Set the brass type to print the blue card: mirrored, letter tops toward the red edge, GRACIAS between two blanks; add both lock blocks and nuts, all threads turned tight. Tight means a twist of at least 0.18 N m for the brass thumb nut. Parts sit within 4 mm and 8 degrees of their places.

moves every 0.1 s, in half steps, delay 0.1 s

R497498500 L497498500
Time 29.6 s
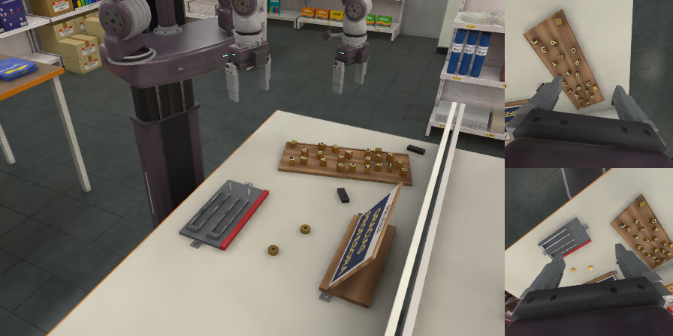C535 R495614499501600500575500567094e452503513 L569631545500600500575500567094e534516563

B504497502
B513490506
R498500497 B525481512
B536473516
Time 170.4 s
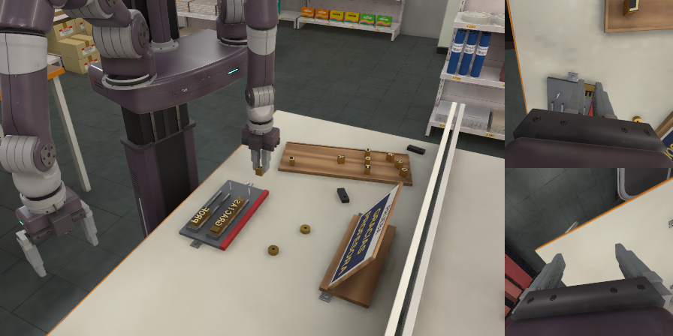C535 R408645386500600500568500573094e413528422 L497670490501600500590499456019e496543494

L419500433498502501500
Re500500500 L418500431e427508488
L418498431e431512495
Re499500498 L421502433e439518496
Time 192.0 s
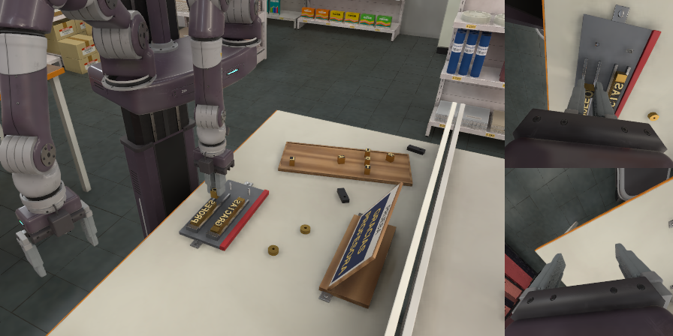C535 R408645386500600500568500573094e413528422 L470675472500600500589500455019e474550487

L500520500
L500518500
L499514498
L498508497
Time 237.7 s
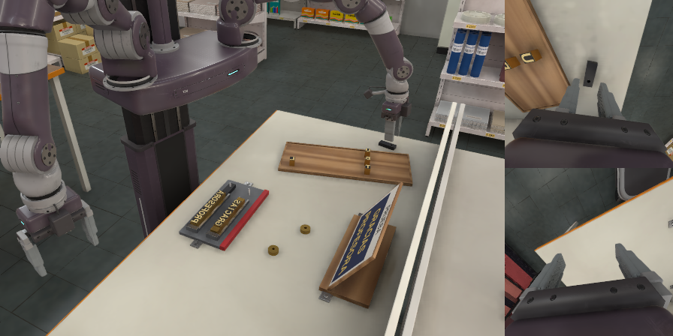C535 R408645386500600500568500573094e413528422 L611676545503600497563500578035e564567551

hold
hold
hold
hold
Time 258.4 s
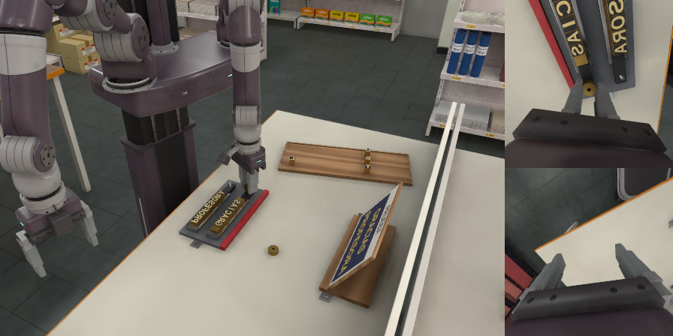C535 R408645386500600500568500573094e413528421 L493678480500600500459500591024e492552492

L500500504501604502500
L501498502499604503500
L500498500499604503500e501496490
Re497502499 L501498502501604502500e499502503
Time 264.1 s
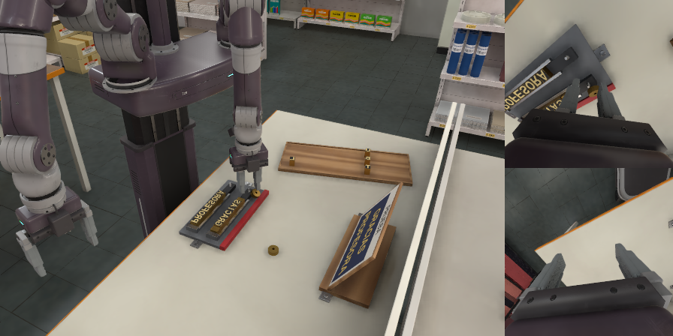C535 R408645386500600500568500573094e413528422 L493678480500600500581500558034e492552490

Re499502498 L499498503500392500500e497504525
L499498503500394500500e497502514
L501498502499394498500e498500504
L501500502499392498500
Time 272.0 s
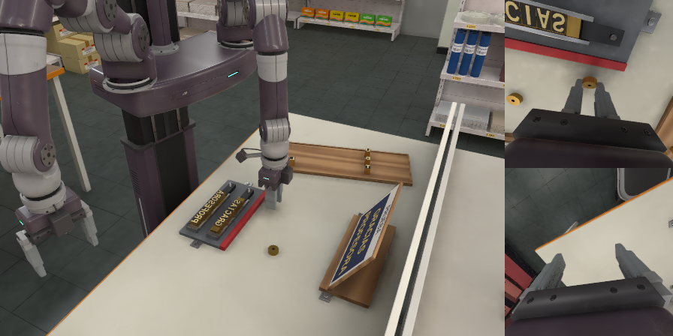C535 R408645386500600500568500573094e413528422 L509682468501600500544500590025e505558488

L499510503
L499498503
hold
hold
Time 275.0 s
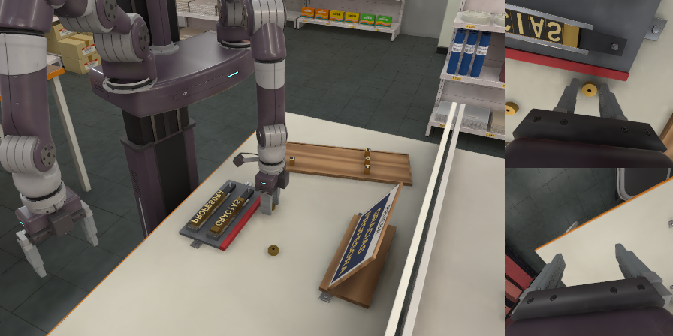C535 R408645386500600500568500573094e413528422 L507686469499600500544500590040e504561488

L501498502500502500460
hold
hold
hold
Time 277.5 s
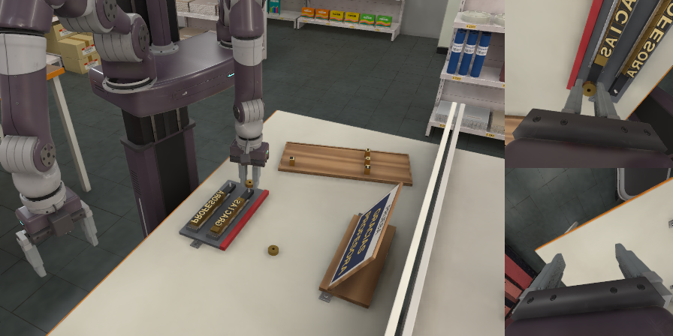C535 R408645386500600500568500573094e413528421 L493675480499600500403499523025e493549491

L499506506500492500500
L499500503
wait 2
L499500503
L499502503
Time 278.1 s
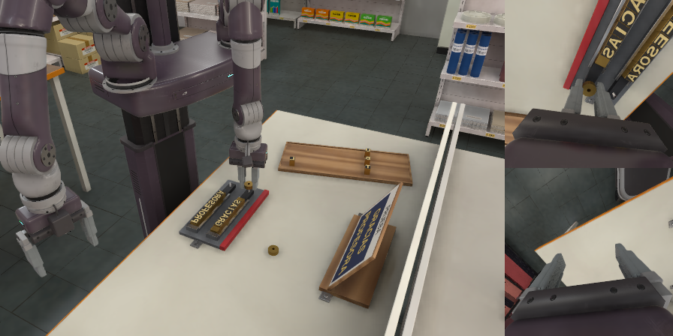C535 R408645386500600500568500573094e413528421 L493676480499600500402499519025e493550491

L499506503
L499508503
L500508504
L500510504499498498500
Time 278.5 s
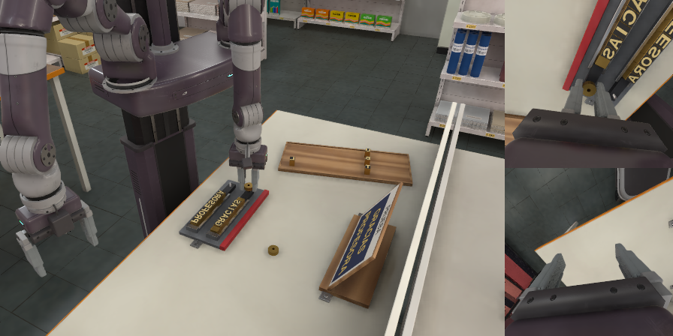C535 R408645386500600500568500573094e413528421 L492678480499600500402499519025e492551490

L499510503
L499506503500500500500
L499498503
hold
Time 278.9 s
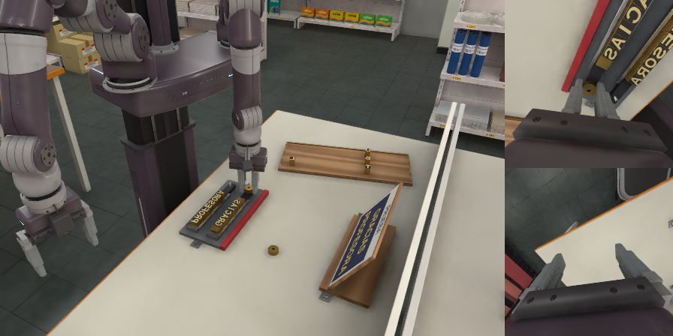C535 R408645386500600500568500573094e413528421 L493679480500600500402500518025e492553490

hold
hold
hold
hold
L501498502500508500500
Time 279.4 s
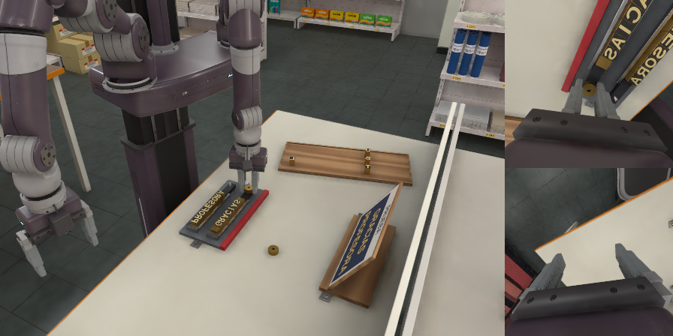C535 R408645386500600500568500573094e413528422 L493679480500600500402500519025e492553490

L500498500500546500500
L500498500500586500500
L501498502500606500500
L501498502500610500500
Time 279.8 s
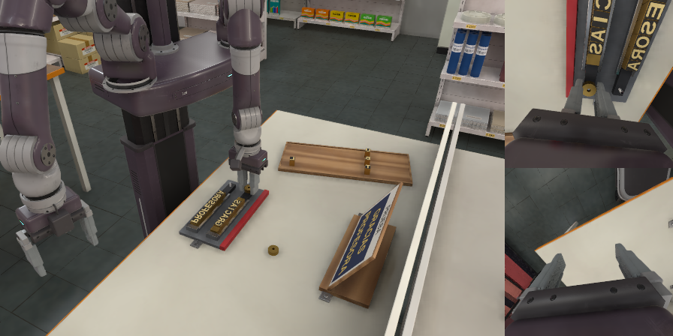C535 R408645386500600500568500573094e413528421 L492679480500600500425500566025e492553489

L501498502498610501500
L501498502500610500500
L501498502500610500500
L501498502500608500500
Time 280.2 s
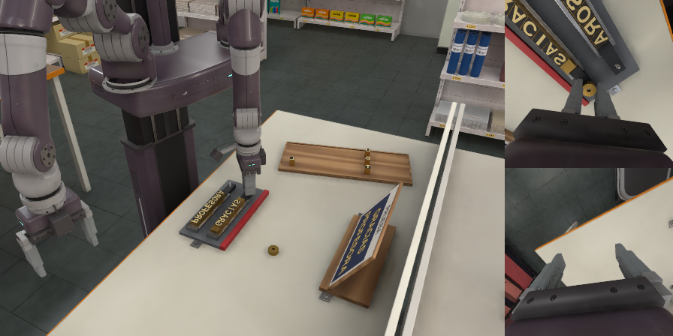C535 R408645386500600500568500573094e413528421 L492679480500600500498500600025e492553490

L501498502501610502500
L500498500501604502500
L500498500500578500500
L500498500500550500500
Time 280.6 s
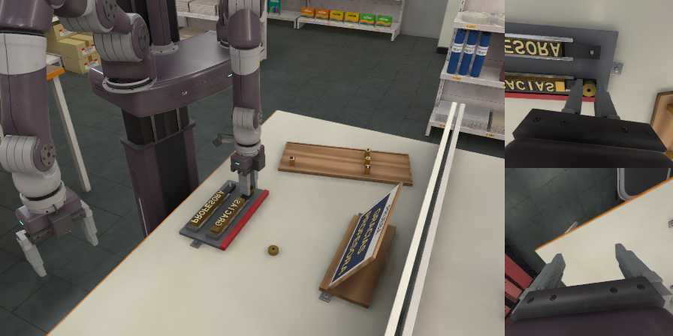C535 R408645386500600500568500573094e413528421 L492679480500600500565500576025e492553490

L500498500500538500500
L500498500500536500500
L502498499500536500500
L502498499500540500500
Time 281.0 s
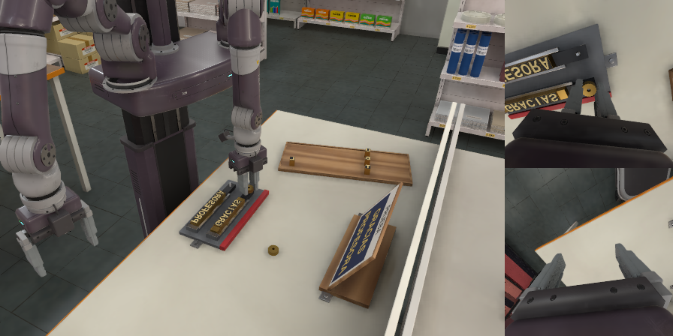C535 R408645386500600500568500573094e413528421 L492679480500600500584500554025e492553490

L502498499500564500500
L502500499500592500500
L502500499500606500500
L502500499501608502500
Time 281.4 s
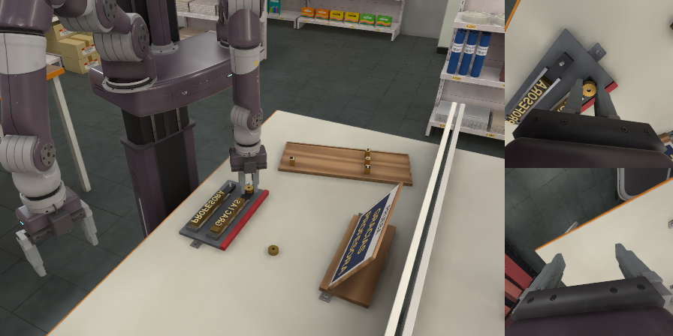C535 R407645386500600500568500573094e413528421 L492679481500600500599500484025e492553490

L502500499501608502500
L502500499500608500500
L502500499500608500500
L502500499501608502500
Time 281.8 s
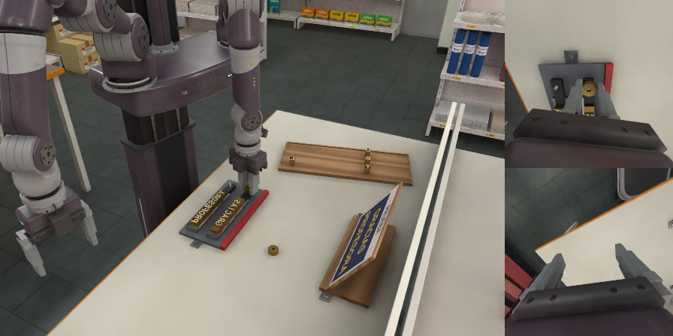C535 R407645386500600500568500573094e413528421 L492679481500600500564500423025e492553490

L502500499501608502500
L502500499501610502500
L502500499501608502500
L502500499501606502500
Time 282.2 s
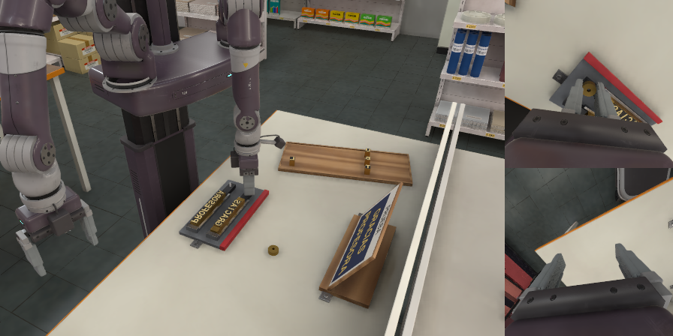C535 R407645386500600500568500573094e413528421 L492679481500600499487500401025e492553490

L502500499501610502500
L502500499501608502500
L502500499500608500500
L502500499500600500500
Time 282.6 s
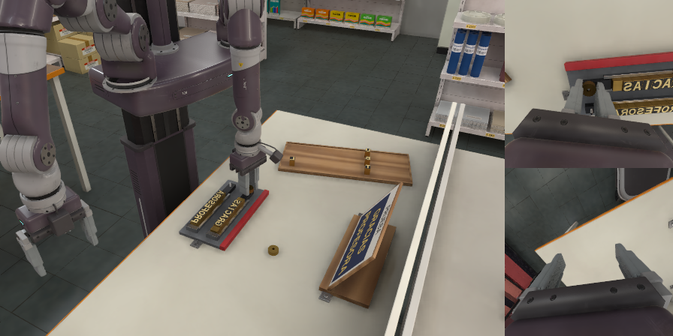C535 R407645386500600500568500573094e413528421 L492679481500600500419500442025e492553490

L502500499500564500500
hold
L502500499500502500500
hold
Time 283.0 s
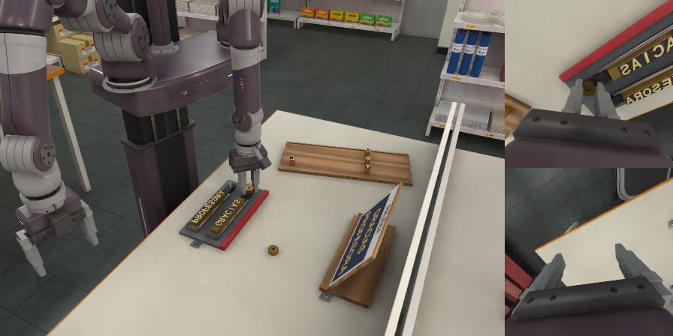C535 R408645386500600500568500573094e413528421 L492679481500600500405500468025e492553490

L501498502500500500500
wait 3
L499498503500500500500
hold
hold
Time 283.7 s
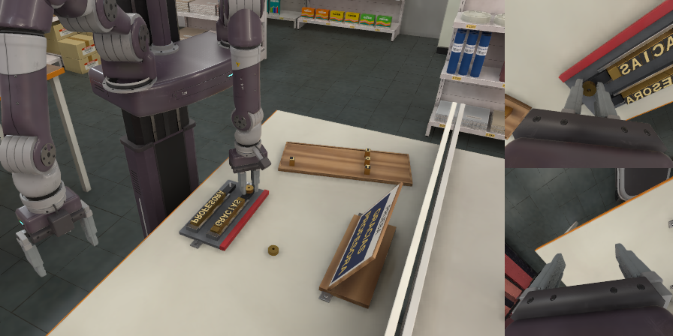C535 R408645386500600500568500573094e413528421 L492679481500600500405500469025e492553491

hold
L499498503500500500500
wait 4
L501500502500450500510
L502500499500404500500
L501500502502392499500
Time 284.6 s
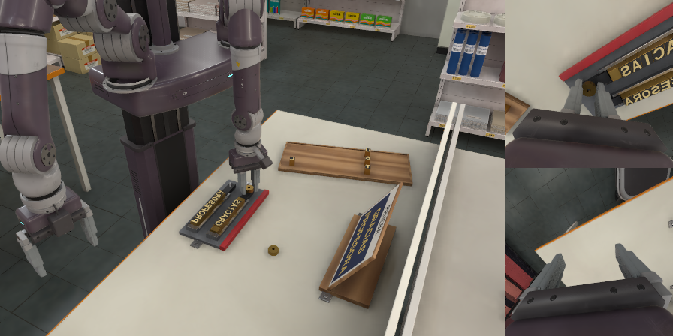C535 R408645386500600500568500573094e413528421 L492680480500600499422499438035e492553490

L500498504502392499500
L500498504500390500500
L500500504500392500500
L500500504500392500500
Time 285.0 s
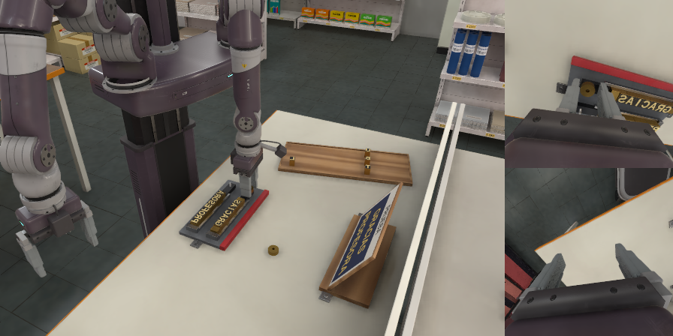C535 R408645386500600500568500573094e413528422 L493679480500600500483500401035e493553489

L500498504499392498500
L499498503499392498500
L498500504500394500500
L499500503500394500500
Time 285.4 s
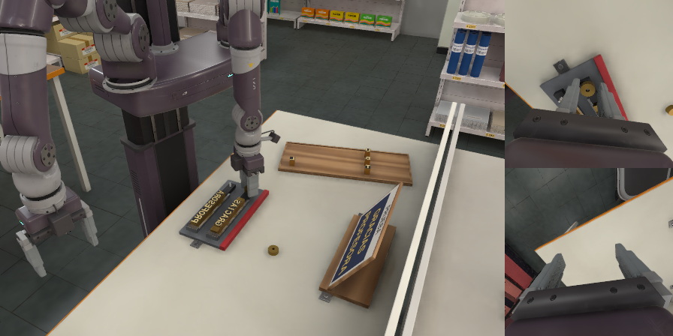C535 R408645386500600500568500573094e413528421 L493680480500600500561500421035e492553490

L500498504500394500500
L500498504500392500500
L499498503500392500500
L499500503500392500500
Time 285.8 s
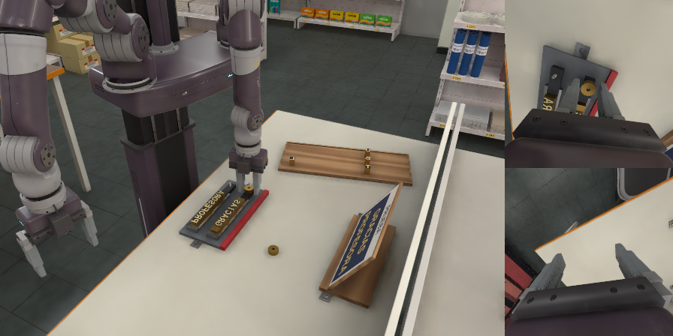C535 R408645386500600500568500573094e413528421 L493679480500600500600500491035e492553489

L500500504500394500500
L500498504500392500500
L499498503500394500500
L499500503499394498500
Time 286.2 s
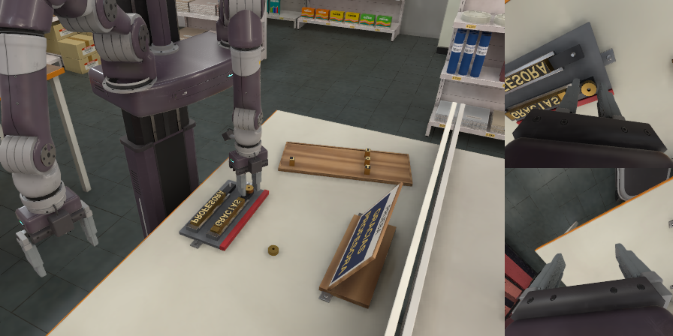C535 R408645386500600500568500573094e413528421 L493679480500600500568500574035e493553488

L499500503499394498500
Re499502498 L499498503500392500500e498502513
L499498503500392500500
L499498503500392500500
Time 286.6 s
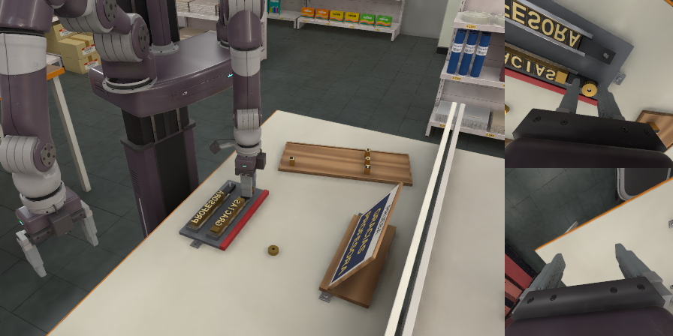C535 R408645386500600500568500573094e413528421 L493680480500600500502500600035e492553490

L499498503500392500500
L501498502499392498500
L501498502499392498500
L499500503500392500500
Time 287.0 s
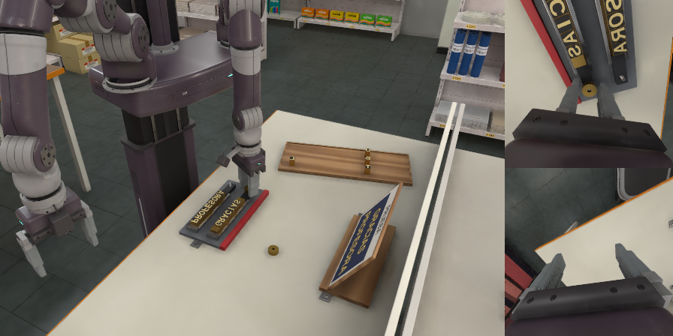C535 R408645386500600500568500573094e413528421 L493679480500600500428500570035e492553490

L498500504500400500500
L499498503500438500500
L499498503500480500500
hold
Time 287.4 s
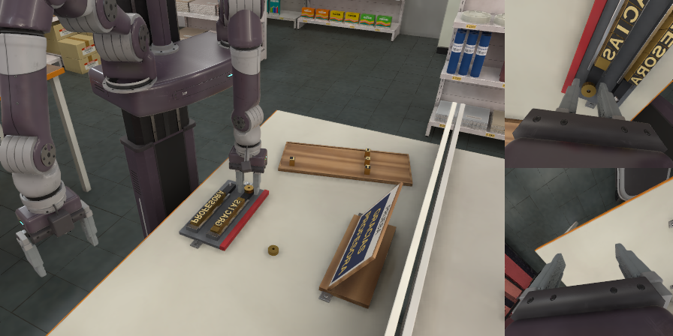C535 R408645386500600500568500573094e413528421 L493679480500600500402500518035e492553490

hold
L500498504500510500483
L500498504500522500500
L500500504500556500500
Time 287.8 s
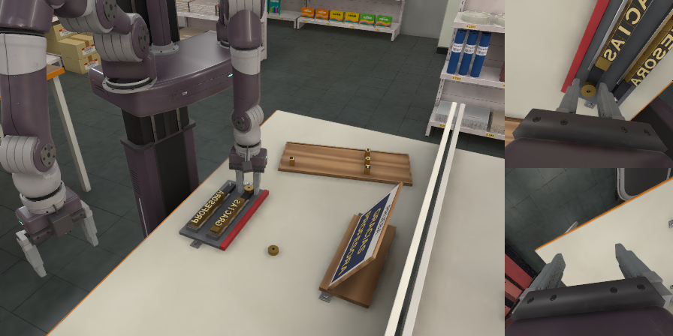C535 R408645386500600500568500573094e413528421 L492679480500600500403500523025e492553489

L499500503498590501500
L502500503498604501500
L502500503500608500493
L502500503500608500500
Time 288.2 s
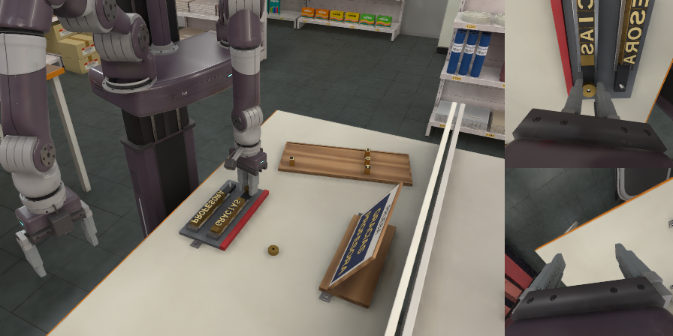C535 R407645386500600500568500573094e413528421 L492679480500600500437500578024e492553489

L502500503498602501500
L504500502500578500500
L503500501500550500500
L503500501500538500500
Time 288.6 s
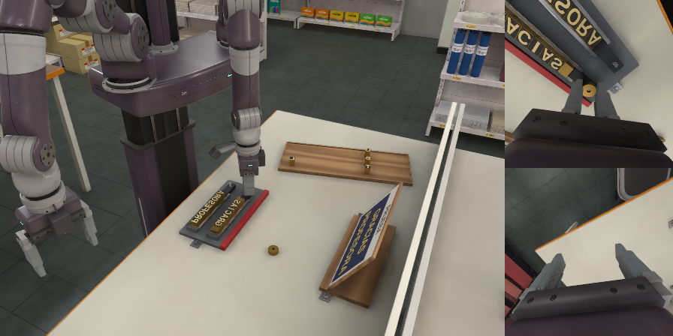C535 R407645386500600500568500573094e413528421 L492680480500600500502500600024e492553489

L503500501500534500500
L503500501500534500500
L503500501500540500500
Re499502498 L503498501501566502500e501500506
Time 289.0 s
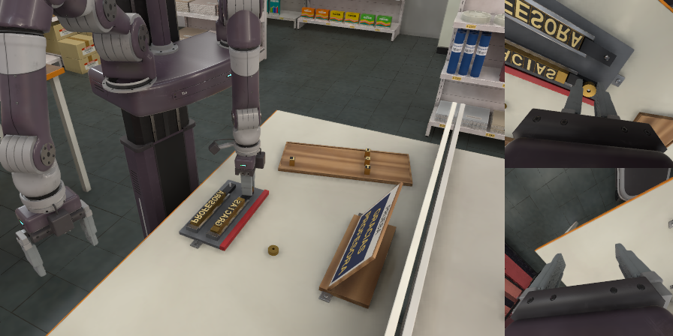C535 R407645386500600500568500573094e413528421 L492680481500600500526500597024e492553488

L503498501501592502500
L504498500500604500500
L503498498500606500500
L503498498500608500500
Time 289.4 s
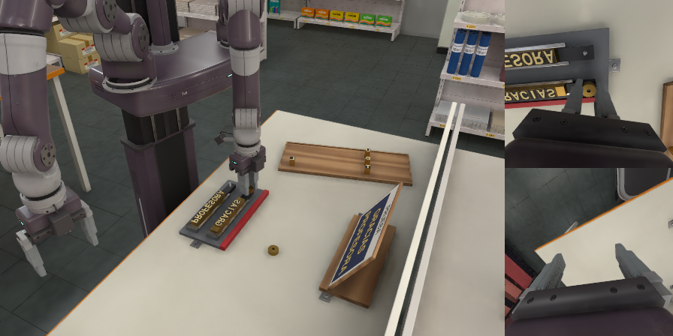C535 R407645386500600500568500573094e413528421 L492680481500600500581500558024e492553490

L503498498498602501500
L503498498500576500500
L501498497500552500500
L501498497498538501500
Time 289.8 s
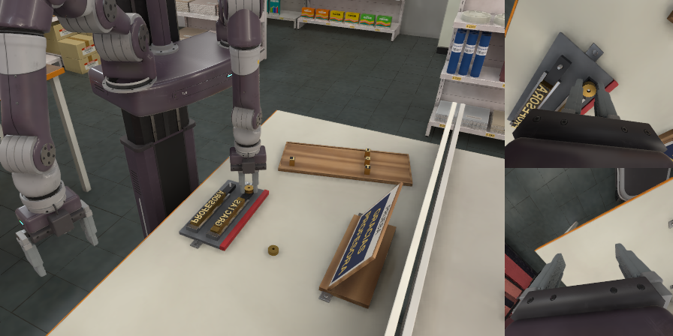C535 R407645386500600500568500573094e413528421 L492680481500600500600500496024e492553490

L501498497498536501500
L501498497500534500500
L501498497500538500500
L501498497499566503500
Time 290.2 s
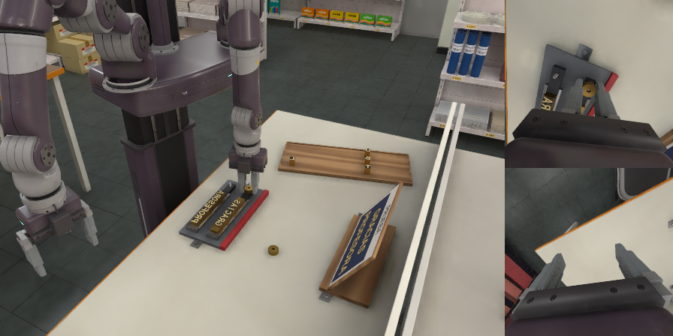C535 R408645386500600500568500573094e413528421 L492680481501600500595500469024e492553490

L501498497499592503500
L501498497499604503500
L501498497499606503500
L499498498499608503500
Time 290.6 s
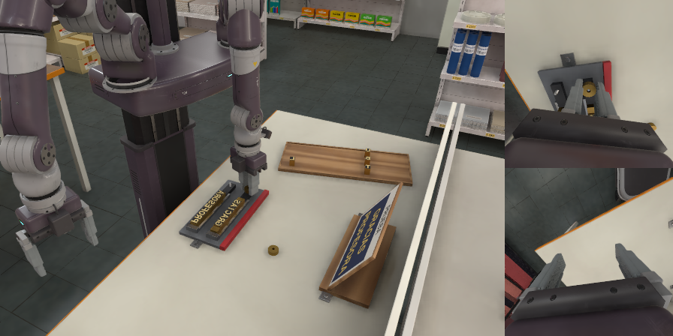C535 R408645386500600500568500573094e413528421 L493680481501600500554500416024e492553490

L499498498499602503500
L499498498501578502500
L499498498501550502500
L500498500501538502500
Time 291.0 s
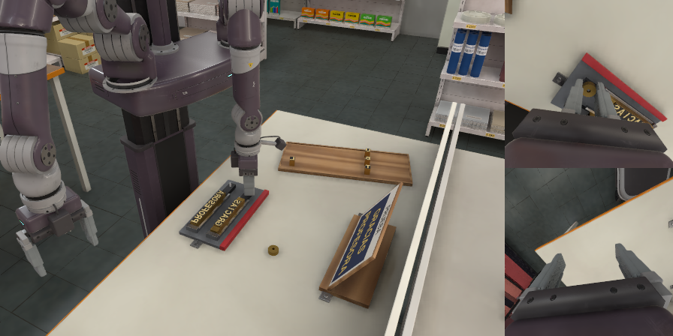C535 R408645386500600500568500573094e413528421 L493680480501600499487500401024e492553490

L500498500501534502500
L500498500501534502500
L500498500501540502500
L500498500501566502500
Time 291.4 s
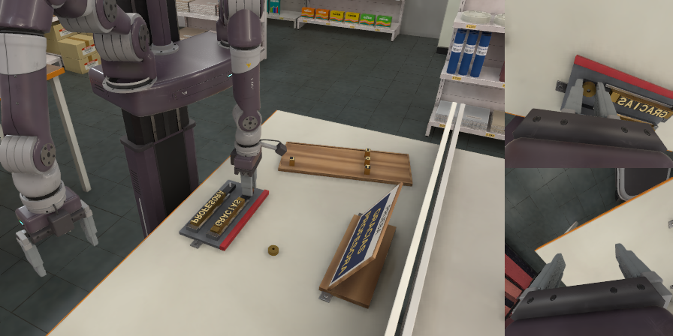C535 R408645386500600500568500573094e413528421 L493680480500600499464500407024e492553490

L500498500501588502500
L500498500500574500500
L500498500500548500500
L500498500500538500500
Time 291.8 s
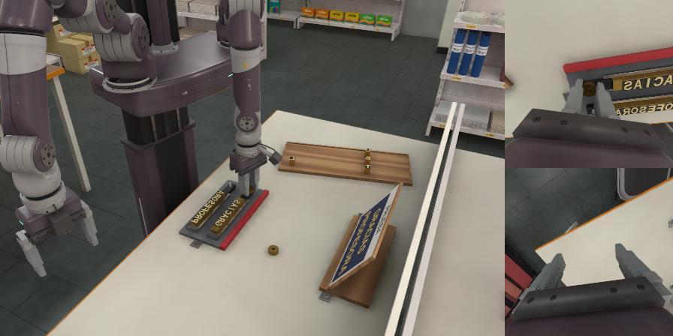C535 R408645386500600500568500573094e413528421 L492680480500600500421500438024e492553490

L500498500500536500500
L500498500500534500500
L501498502500532500500
L501498502500520500500
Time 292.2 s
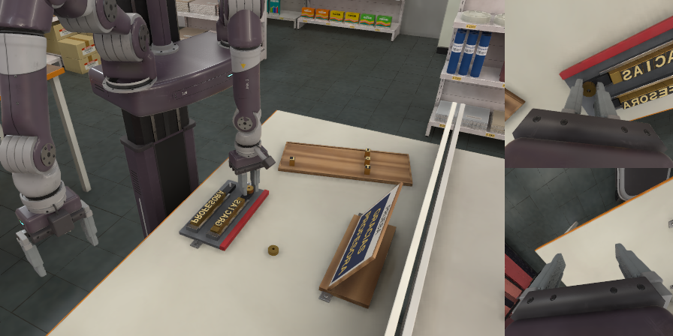C535 R408645386500600500568500573094e413528421 L492680480500600500408500461024e492553490

hold
hold
L501498502500454500510
L501498502500408500500
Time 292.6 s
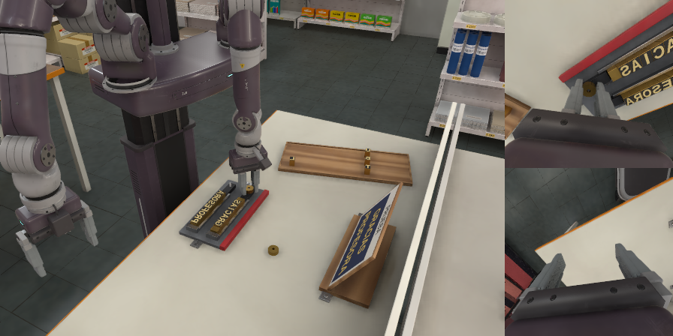C535 R408645386500600500568500573094e413528421 L492680480500600500411500455033e492553490

L499498503500392500500
L499498503500392500500
L500498504500392500500
L500500504500390500500
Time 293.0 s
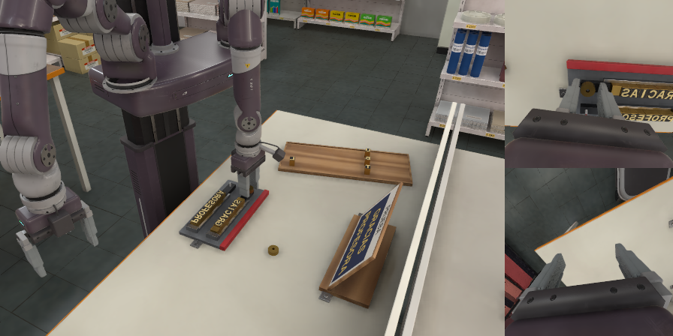C535 R408645386500600500568500573094e413528421 L492679480500600500463499407034e492553490

L500500504500392500500
L499498503500394500500
L499498503500394500500
L499498503502394499500
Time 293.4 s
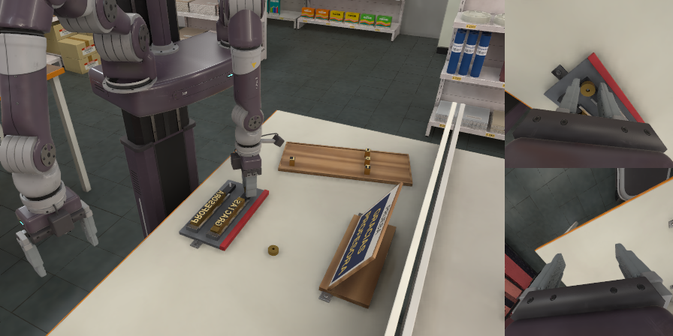C535 R408645386500600500568500573094e413528421 L493679480500600499543500410034e492553490

L500500504502392499500
L499500506500392500500
L499498503500394500500
L499498503500392500500
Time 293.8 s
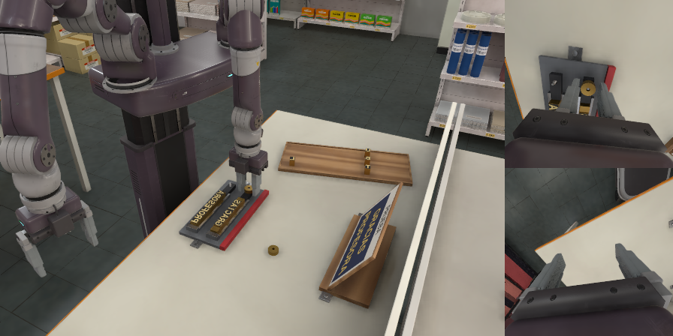C535 R408645386500600500568500573094e413528421 L492679480500600500595500470034e492553489

L500500504500392500500
L500500504499392498500
L500498504499394498500
L499498503500394500500
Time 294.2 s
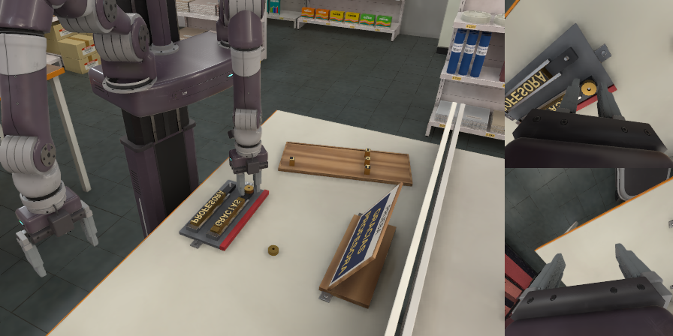C535 R408645386500600500568500573094e413528421 L493680480500600500587500550034e492553490

L499500503500394500500
L499500503500392500500
L499498503500392500500
L499498503500392500500
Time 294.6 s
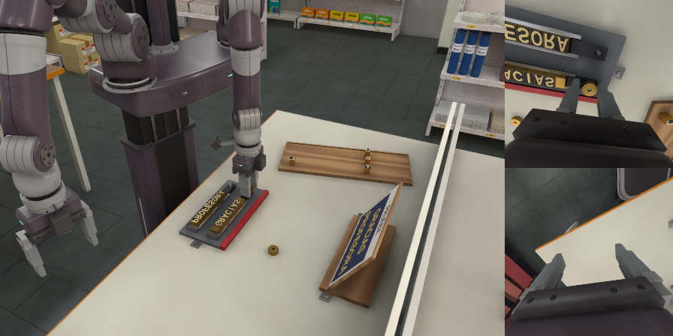C535 R408645386500600500568500573094e413528421 L493680480500600500523500597034e492553490

L499498503499392498500
L499498503499392498500
L499498503500394500500
L499498503500394500500
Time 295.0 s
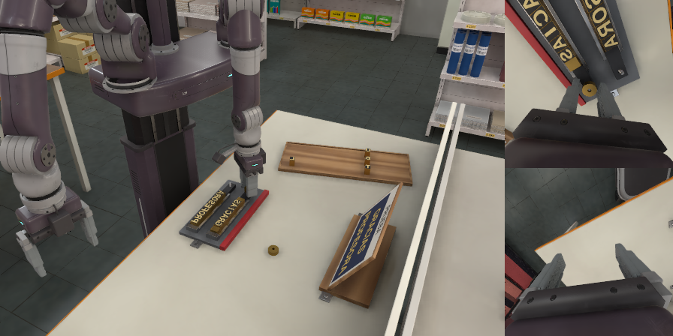C535 R408645386500600500568500573094e413528421 L492679480500600500436500577034e492553490

L499500503500394500500
L499500503500400500500
L501498502500438500500
L501498502500478500500
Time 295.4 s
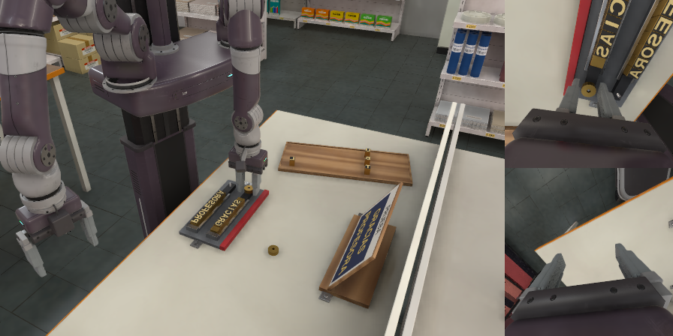C535 R408645386500600500568500573094e413528421 L492680480500600500402500522034e493553489

hold
hold
L500498504499510498483
L500498504499524498500
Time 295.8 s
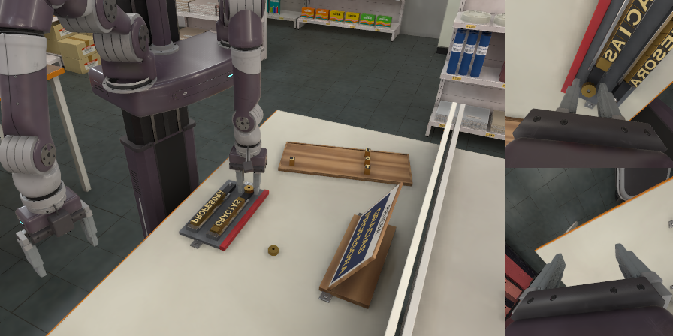C535 R408645386500600500568500573094e413528421 L493680480500600500402500519034e492553489

L499500503498556501500
L499500503498590501500
L501500502500604500500
L501500502500606500500
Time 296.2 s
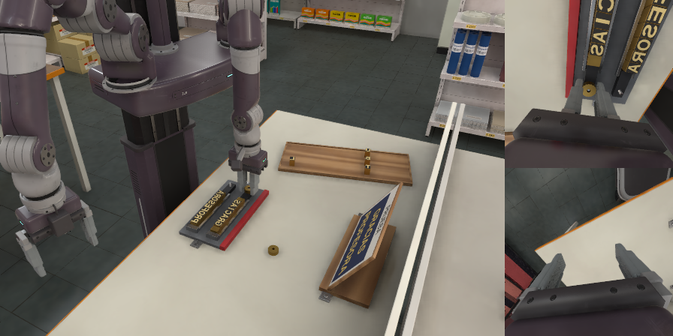C535 R407645386500600500568500573094e413528421 L492679480500600500423500564024e492553489

L501500502498608501500
L501500502498610501500
L503498501498608501500
L503498501499608503500
